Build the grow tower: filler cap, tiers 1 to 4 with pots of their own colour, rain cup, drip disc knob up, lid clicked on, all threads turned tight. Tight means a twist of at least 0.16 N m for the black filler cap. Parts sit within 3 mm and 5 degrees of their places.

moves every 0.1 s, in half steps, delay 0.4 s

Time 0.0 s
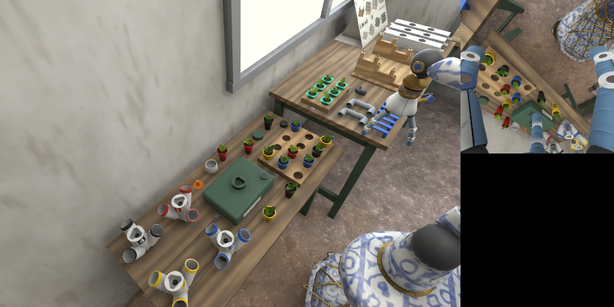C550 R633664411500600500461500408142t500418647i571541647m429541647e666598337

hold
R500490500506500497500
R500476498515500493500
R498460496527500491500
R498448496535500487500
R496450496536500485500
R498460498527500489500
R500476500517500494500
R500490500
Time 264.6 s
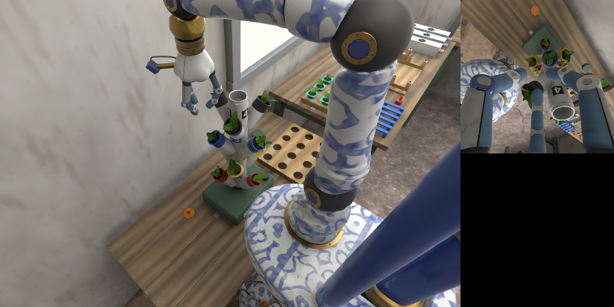C550 R477607381500600500541500591032t500476647i521512647m480512647e545542336

hold
hold
hold
hold
hold
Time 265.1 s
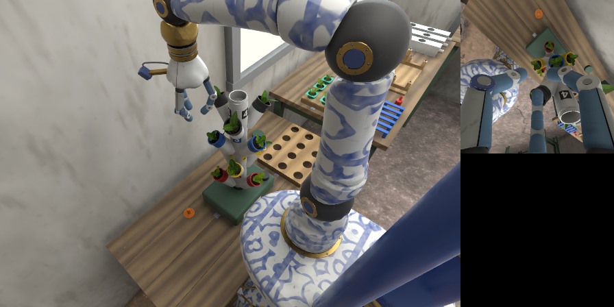C550 R475607377500600500541500591032t500476647i521512647m480512647e542542330

hold
R496522500500502500500
R490550501
R482580500500504500500
R476600500500506500500
R476612500500506500500
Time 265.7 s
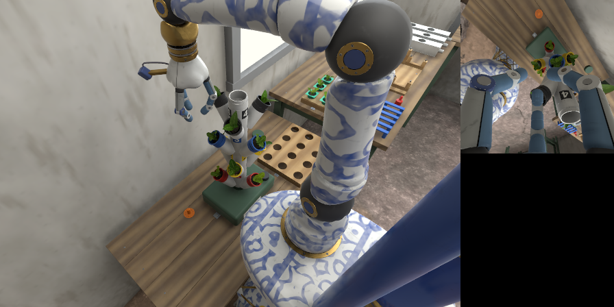C550 R475607377500600500542500591032t500476647i521512647m480512647e542542330

R474618499500508500500
R474620499502508502500
R474618499502506502500
R474618499500506502500
R474620499500508502500
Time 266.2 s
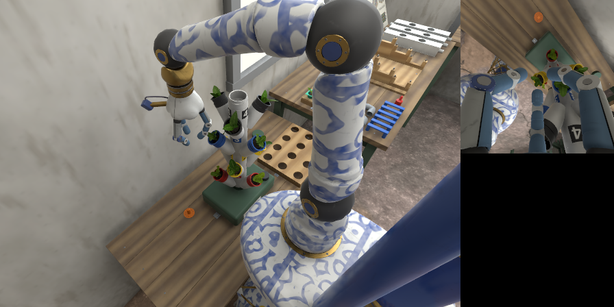C550 R470632377501600500546500589032t500476647i521512647m480512647e536543337

R474618499502508502500
R474618499502506502500
R474620501500506502500e429558549
R474620501500508502500e427566543
R474620499502508500500e424572533
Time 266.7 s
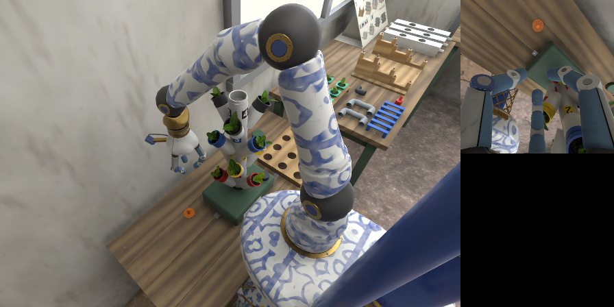C550 R462665377500600499552500585032t500476647i521512647m480512647e522550351

R474618499502506500500
R476614502502506502500
R480608502502506502500
R488584501502506502500
R496556502
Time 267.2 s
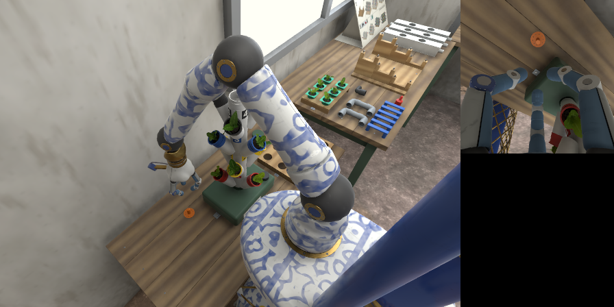C550 R455698377501600499558500582032t500476647i521512647m480512647e502567363

R500528500
R500510500
hold
hold
hold
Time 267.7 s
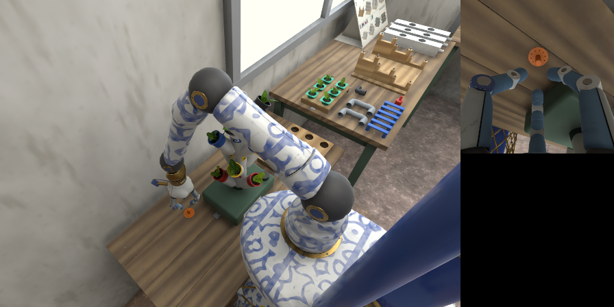C550 R452721377500600500561500579032t500476647i521512647m480512647e488586366

hold
R500518502
R500538502t500503500i497499500m503498500
R498548502t500502500i497498499m503498499
R498550502t500505498i492496497m507495497
R500546500t500501500i499499500m501499500
R500536500t500504498i496497498m505497498
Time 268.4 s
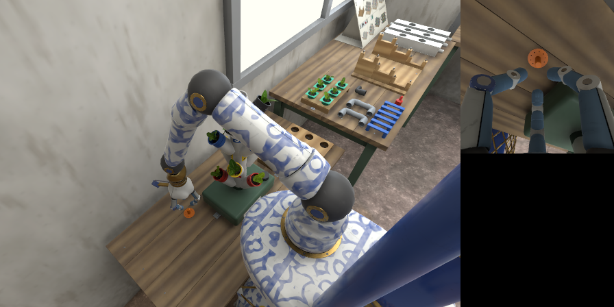C550 R452722377500600500561500579032t500476647i521512647m480512647e487587366

R500518500t500500501i502501501m498501501
R502506500t500501500i498499500m502499500
Rt500504498i493497497m506497497
Rt500502501i499500501m501500501
Rt500502502i499499502m501499502
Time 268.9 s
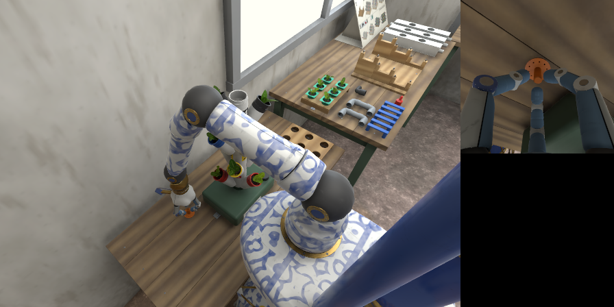C550 R451735378500600500561500579021t500480646i516509645m484509645e482597368

Ri500500502m500500502
Rt500504501i497498501m503498501
Rt500506500i496498500m504498500
Rt500506499i496497500m504498500
Rt500503499i498499499m502499499
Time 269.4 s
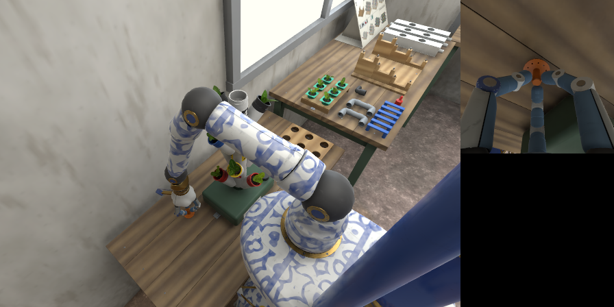C550 R452735378500600500561500579016t500483646i513508646m487508646e482598368

Rt500506496i492495495m507495495
Rt500510494i488493492m512492492
Rt500512494i486492491m514491491
Rm514492492
Rt500511495
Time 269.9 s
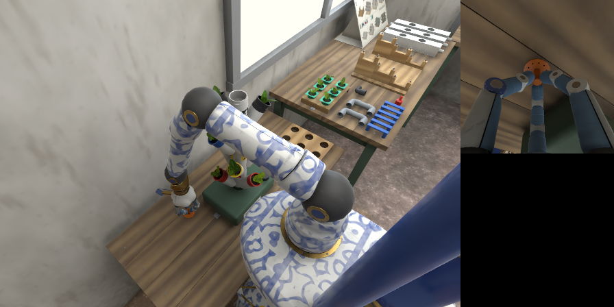C550 R452735378500600500561500579010t500487648i511507648m489507647e482598368

hold
hold
R500476500
R500450500
R504430498500496500500e530444501
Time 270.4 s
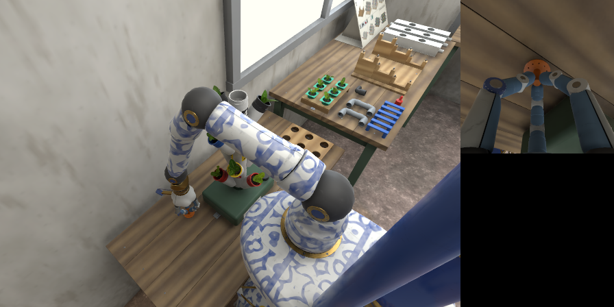C550 R452735378500600500561500579008t500488647i510506646m490506646e482598368

R508418499500490500500
R514400497500484500500
R520382496498478498500
R523374494498474498500
R524372496500474498500
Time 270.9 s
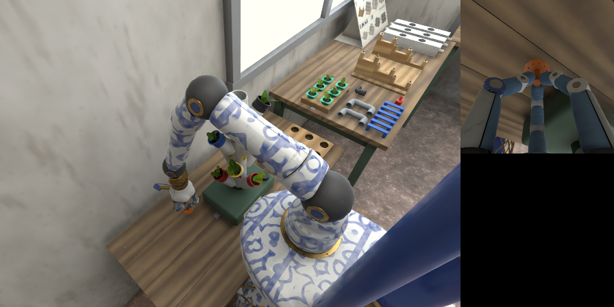C550 R452721378499600500558500581008t500488647i510506646m490506646e488586367

R527372495500474498500e584422480
R527372495498474498500
R524372496498474498500
R525372494498474498500
R525372494498474498500
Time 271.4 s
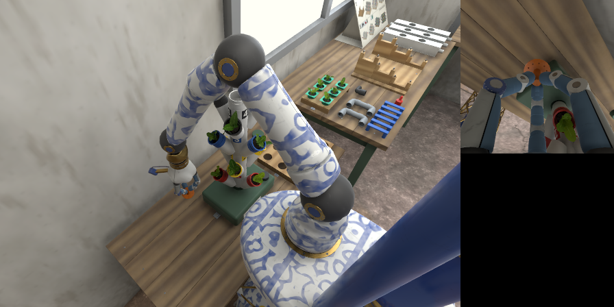C550 R458692376499600501541499591008t500488647i510506646m490506646e503566363

R525372494498474500500
R525372494498474500500
R525372494498474498500
R524374496498476498500
R524372496498476498500
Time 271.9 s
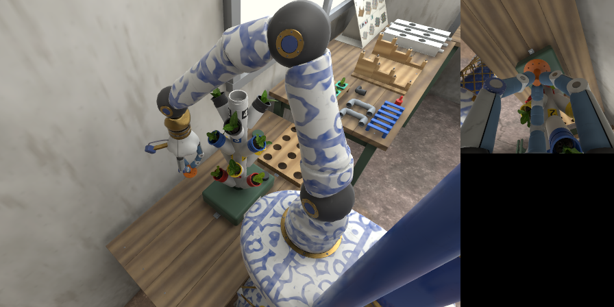C550 R465657375499600501518499598008t500488647i510506646m490506646e525549351

R525372494498474498500
R523372494500474498500
R522374496500474498500
R522380496498476498500
R518408498498482498500
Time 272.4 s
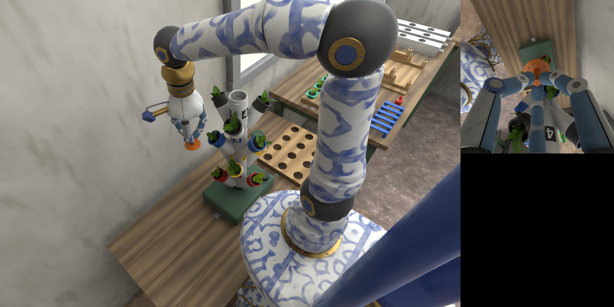C550 R472622373499600500494500600008t500488647i510506646m490506646e539542333

R512438499498488500500
R506468501498494500500
R502488500
hold
hold
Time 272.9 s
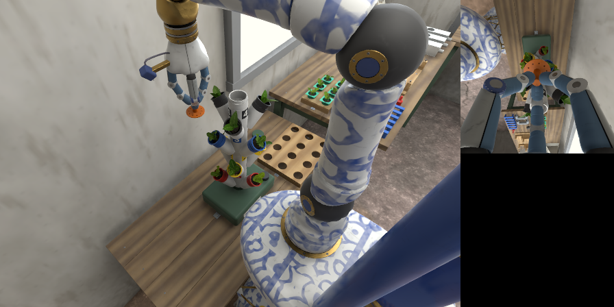C550 R477593372500600500474499597008t500488647i510506646m490506646e544541325

B500499500
B500494500
B500483500
B500471500
B500461500
B500455500
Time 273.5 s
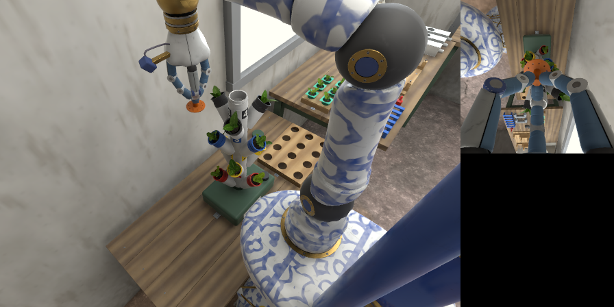C550 R478590372500600500472500596008t500488647i510506646m490506646e544541326

B499452500
B499454500
B500458500
B500465500
B500475500
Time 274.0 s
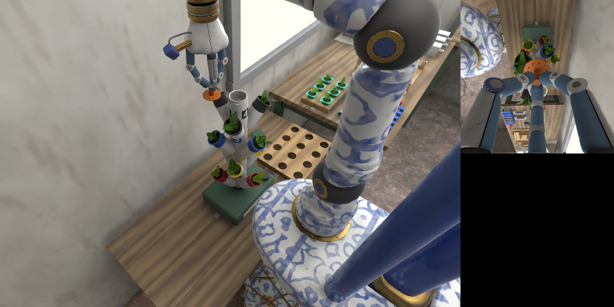C550 R489590384500600500472500596008t500488647i510506646m490506646e555541338

B500487500
hold
hold
hold
hold
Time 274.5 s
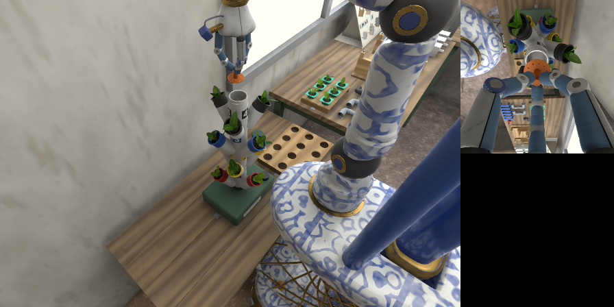C550 R503590400500600500472500596008t500488647i510506646m490506646e569541353

hold
hold
R500520500
R502544502
R502554502
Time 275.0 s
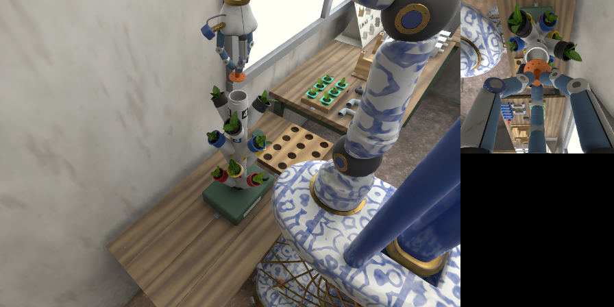C550 R503590400500600500472500596008t500488647i510506646m490506646e569541354

R500554500502500500500
R500544500
R500534500
R502524500
R502520500
